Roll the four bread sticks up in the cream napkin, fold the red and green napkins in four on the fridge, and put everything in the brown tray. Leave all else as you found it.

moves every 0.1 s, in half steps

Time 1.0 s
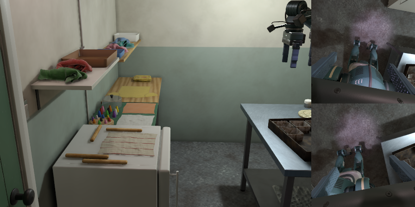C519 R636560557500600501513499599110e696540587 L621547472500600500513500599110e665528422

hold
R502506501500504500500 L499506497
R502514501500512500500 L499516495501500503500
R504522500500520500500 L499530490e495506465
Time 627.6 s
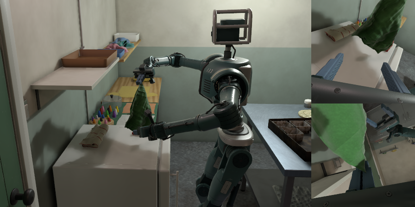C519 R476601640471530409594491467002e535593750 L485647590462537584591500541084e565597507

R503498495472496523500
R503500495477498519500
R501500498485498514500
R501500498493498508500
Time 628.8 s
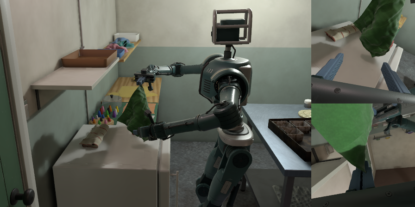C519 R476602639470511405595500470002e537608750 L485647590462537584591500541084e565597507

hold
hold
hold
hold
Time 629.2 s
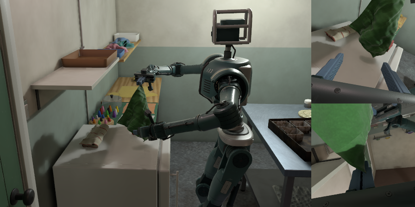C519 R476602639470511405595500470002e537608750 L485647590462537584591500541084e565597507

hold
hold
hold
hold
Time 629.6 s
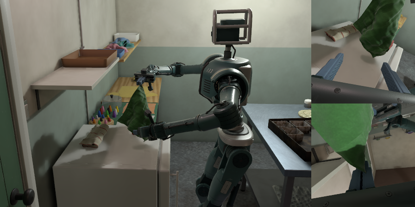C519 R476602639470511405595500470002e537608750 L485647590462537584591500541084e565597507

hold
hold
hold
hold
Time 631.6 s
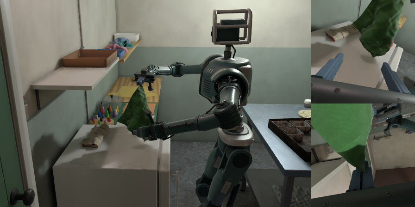C519 R476602639470511405595500470002e537608750 L485647590462537584591500541084e565597507

hold
hold
hold
hold
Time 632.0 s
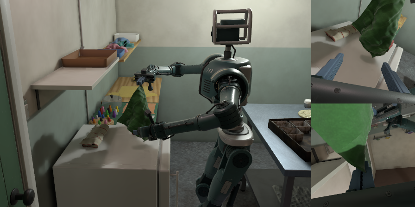C519 R476602639470511405595500470002e537608750 L485647590462537584591500541084e565597507

R505500503500494500500 L497500501500506500497
R510500506500488500500 L494500503500510500500
R514502508500482500500 L491500504500516500497e479510508
R517500507500476500500 L490498506498518499496e476516509
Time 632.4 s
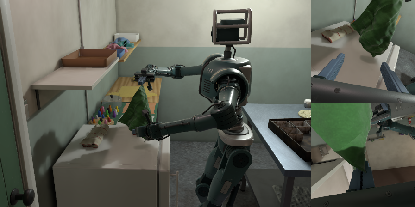C519 R479602641480511403598500479002e537611750 L484647591469537587594500533076e562598508

R518500508502474501500 L490500506498520499500
R520502509502474501500 L490500506500520500500
R522502510500474500500 L491500507500520500500e472516512
R520502509500474500500 L491500507500520500496e471520513
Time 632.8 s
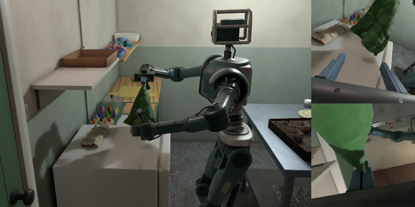C519 R483602643498511401600500498002e536615747 L482647592483538591598500519073e556601510

R518502508500474500500 L493502508498520499500e470520515
R518502508502474501500 L493500508498520499500e473518514
R518502508502474501500 L496500507500520500500e472518516
R519500507500474500500 L497500505500518500496e475518515
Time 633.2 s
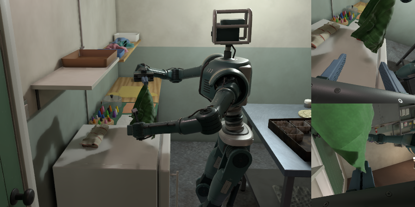C519 R487602644517512402598500518002e534616744 L481647594496538592600500504069e550605514

R518502508500474500500 L498500508500518500500
R518502508500474500500 L498500508498518499500
R517502507500474500500 L497498510499518502500
R517502507500474500500 L498500511499518502497
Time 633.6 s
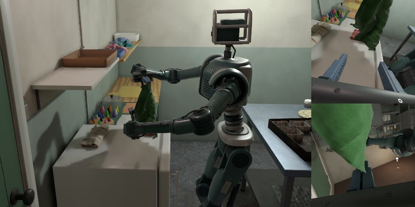C519 R491603646536512407593500536002e530616739 L480647595509539592600500490065e544607517

R517502507502476501500 L500500512500518500500
R518502508502474501500 L500500512498518499500
R518502508501474498500 L501500514498518499500
R517502507501474498500 L501500514499518502496
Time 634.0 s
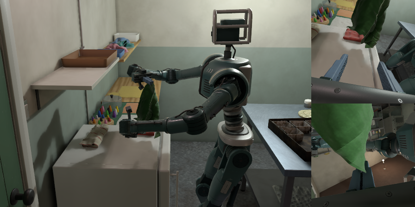C519 R495603648553512416585500553002e527615734 L480647598521540589597500477062e538609522

R515502506500474500500 L503500515499518502500
R515502506500476500500 L504500514500518500500
R512502507500480500500 L503500511500514500500
R507500504500486500500 L502500508500510500500
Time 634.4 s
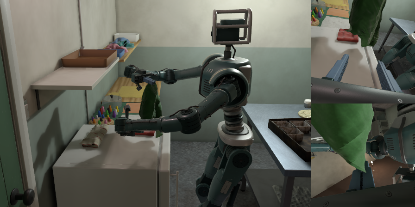C519 R497604649566512425575500566002e524614729 L481647601531540586594500466062e533610526

R504500500
R503500499500498500500
L500500500
hold
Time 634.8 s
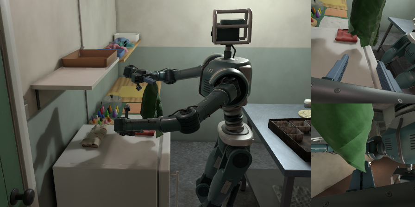C519 R498603649567512427574500567002e523614727 L481647601533540586593500464062e532610527

hold
hold
hold
hold
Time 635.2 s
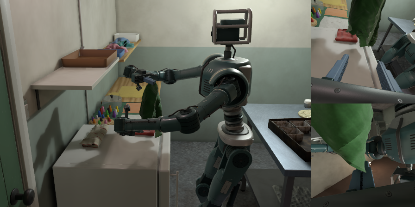C519 R498604649567512427574500567002e523614728 L481647601533540586593500464062e532610527

hold
hold
hold
hold
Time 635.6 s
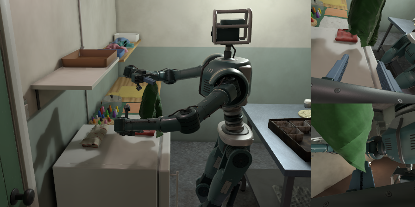C519 R498604649567512427574500567002e523614728 L481647601533540586593500464062e532610527

hold
hold
hold
hold
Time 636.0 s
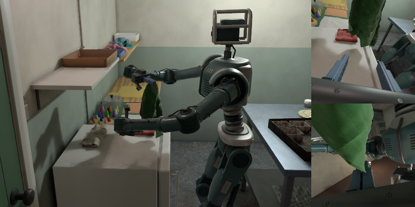C519 R498604649567512427574500567002e523614728 L481647601533540586593500464062e532610527

hold
hold
hold
hold
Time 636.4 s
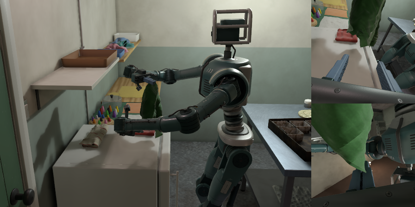C519 R498604649567512427574500567002e523614728 L481647601533540586593500464062e532610527

hold
hold
hold
hold
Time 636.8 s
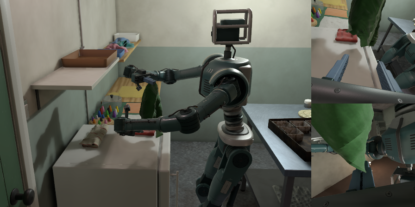C519 R498604649567512427574500567002e523614728 L481647601533540586593500464062e532610527

hold
hold
L505502507500500500497
L512504519500500500494
L518508529
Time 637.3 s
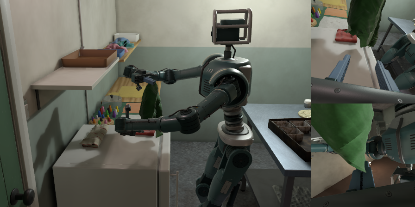C519 R498604649567512427574500567002e523614728 L482648603533540586593500464056e532610527

L522510534500502500500
L521512535
L520512537500502500495e495500504
L520512537
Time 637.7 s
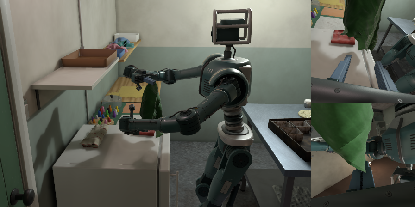C519 R498604649567512427574500567002e523614728 L487650611534540585593500463051e532611527

L520512537500500500495
L521514540
L519512539500500500496
L516512540
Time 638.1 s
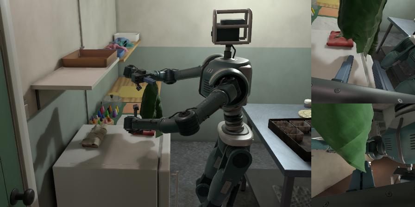C519 R498604649567512427574500567002e523614728 L491653619534540585593500463042e531613529

L515514537
L512512530
L508508521
hold
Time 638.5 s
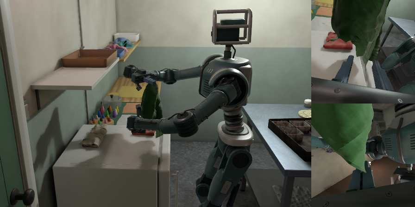C519 R498604649567512427574500567002e523614728 L493655626534540585593500463042e530615530

L501500503500500500497
L500500500500500500497
hold
hold
hold
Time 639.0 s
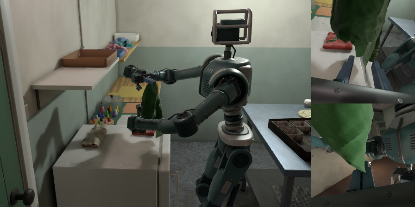C519 R498604649567512427574500567002e523614728 L494655626534540585593500463039e530615531

L500500500500500500494
L500498500500500500488
hold
L499496502500500500493
